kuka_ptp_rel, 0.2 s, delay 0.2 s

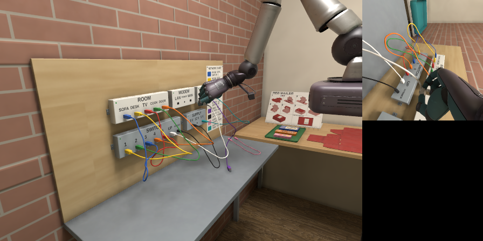R joints 1 39 3 123 -46 -45 -51, 553 112 1125, 78 -7 -62, 9 100 0, 3, tips 18 34 107, 18 60 108, 6 45 63, -10 42 56, -22 42 51. Torso joints 908. Base. Camera 56 868 1278, 61 -75 -24, -78 -62 -4

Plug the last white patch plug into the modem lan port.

PTP_REL {A1 0.05, A2 2.22, A3 0.32, A4 -4.48, A5 -1.77, A6 1.69, A7 2.29}
GRIP(0.0)
